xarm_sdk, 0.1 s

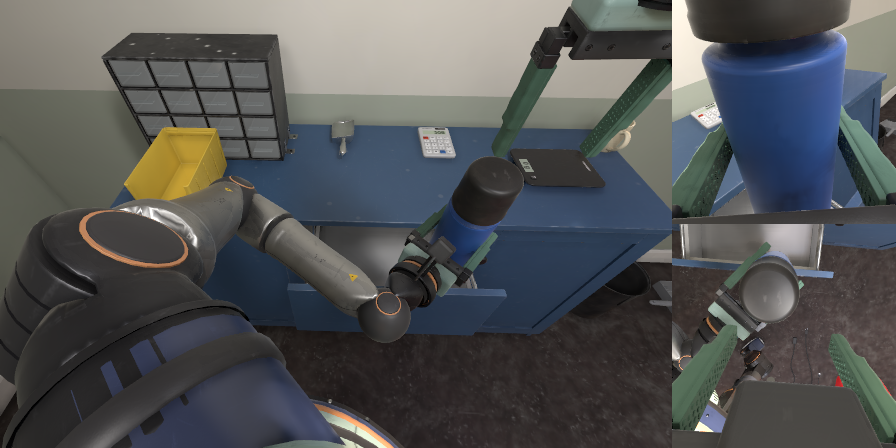R 437 105 1215, 12 7 -99, 70 -72 3, 80. L 482 152 1008, 100 5 -7, 5 -100 -8, 72. Camera 93 57 1405, 44 47 -76, 73 -68 0
right.set_servo_cartesian([437.0, 104.9, 1215.3, 178.2, -7.8, 44.5])
right.set_gripper_position(850)
left.set_servo_cartesian([482.1, 151.7, 1008.5, -130.0, -83.9, -47.1])
left.set_gripper_position(769)

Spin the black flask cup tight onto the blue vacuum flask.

right.set_servo_cartesian([446.5, 112.1, 1212.3, 177.7, -8.8, 47.6])
left.set_servo_cartesian([486.2, 134.7, 1011.5, -130.0, -83.9, -49.6])
left.set_gripper_position(665)
